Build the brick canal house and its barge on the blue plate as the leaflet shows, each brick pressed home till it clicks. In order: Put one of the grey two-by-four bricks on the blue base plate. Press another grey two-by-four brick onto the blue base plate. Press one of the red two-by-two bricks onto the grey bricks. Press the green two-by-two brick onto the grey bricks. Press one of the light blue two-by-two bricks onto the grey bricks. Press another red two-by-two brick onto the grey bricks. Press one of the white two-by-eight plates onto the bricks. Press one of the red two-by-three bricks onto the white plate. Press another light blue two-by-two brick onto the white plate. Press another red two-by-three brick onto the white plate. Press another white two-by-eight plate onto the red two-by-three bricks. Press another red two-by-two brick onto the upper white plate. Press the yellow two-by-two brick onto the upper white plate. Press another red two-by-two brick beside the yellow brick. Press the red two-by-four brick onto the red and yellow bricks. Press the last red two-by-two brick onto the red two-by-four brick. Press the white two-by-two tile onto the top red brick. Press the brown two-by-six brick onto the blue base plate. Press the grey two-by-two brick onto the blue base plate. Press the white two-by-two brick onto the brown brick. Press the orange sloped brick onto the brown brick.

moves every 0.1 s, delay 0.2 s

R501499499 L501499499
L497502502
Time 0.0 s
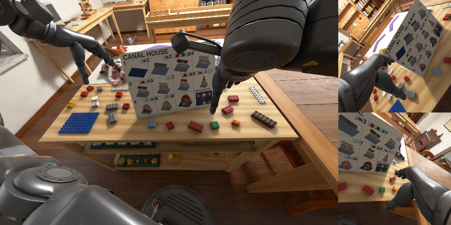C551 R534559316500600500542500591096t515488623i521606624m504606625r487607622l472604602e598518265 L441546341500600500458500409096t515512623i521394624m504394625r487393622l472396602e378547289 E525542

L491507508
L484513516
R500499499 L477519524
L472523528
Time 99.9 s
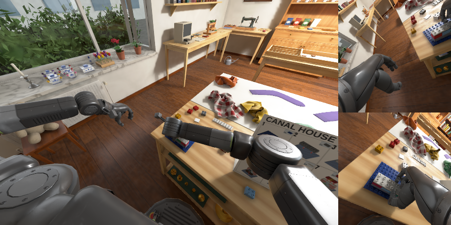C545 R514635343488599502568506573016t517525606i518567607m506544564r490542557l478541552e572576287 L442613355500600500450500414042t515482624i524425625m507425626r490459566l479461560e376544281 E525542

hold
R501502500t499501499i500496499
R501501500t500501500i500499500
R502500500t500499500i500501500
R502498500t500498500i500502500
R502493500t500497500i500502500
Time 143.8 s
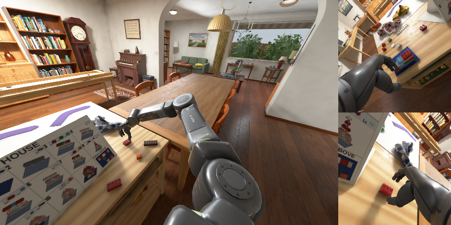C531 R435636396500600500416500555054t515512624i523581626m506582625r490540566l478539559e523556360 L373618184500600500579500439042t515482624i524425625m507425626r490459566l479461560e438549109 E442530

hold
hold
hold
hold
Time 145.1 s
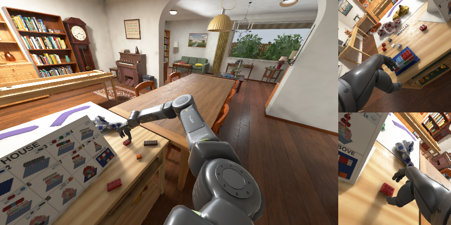C531 R435637396500600500416500555054t515512624i523581626m506582625r490540566l478539559e523556360 L373618184500600500579500439042t515482624i524425625m507425626r490459566l479461560e438549109 E442530

R501516500t500504500i500494500m500495500
R501514500t500504500i500494500m500495500
R501510500i500494500m500495500
R500506500t500503500i500494500m500495500
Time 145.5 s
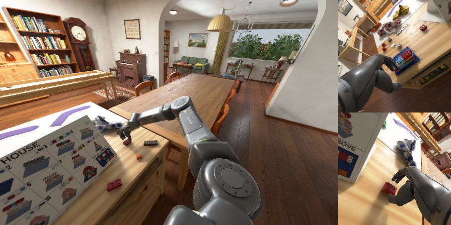C531 R435644395500600500416500555040t515519624i523573626m506574625r490540566l478539559e521559360 L373618184500600500579500439042t515482624i524425625m507425626r490459566l479461560e438549109 E442530

Rt500504500i500494500m500495500
R500500500t500504500i500494500m500495500
Rt500504500i500494500m500495500
Rt500499500i500499499m500495500
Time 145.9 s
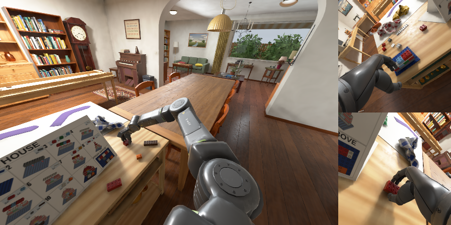C531 R435645395500600500416500555031t515522624i523567626m506569625r490540566l478539559e521560360 L373618184500600500579500439042t515482624i524425625m507425626r490459566l479461560e438549109 E442530

Rt500507499i500495499m500498499
Rt502522495i499489497m500493497r500500498l500500498
Rt503535488i498483494m499487494r500500497
Rt504537486i497481493m499484493r500500497l501500497
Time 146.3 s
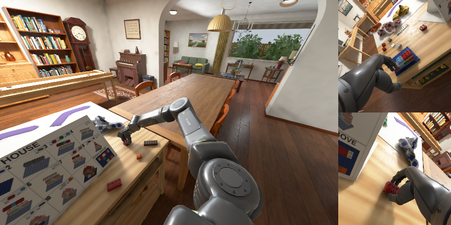C531 R435645396500600500416500555028t515522625i524565626m506566625r490540566l478539559e521560360 L373618184500600500580500439042t515482624i524425625m507425626r490459566l479461560e438549109 E442530

R500498500t505537485i497479492m499482492r500500497
R500489500r500500497l501501498
R500478498r500500497l501501498e506487501
R500467489500499500500r500500497l500500498e512480501
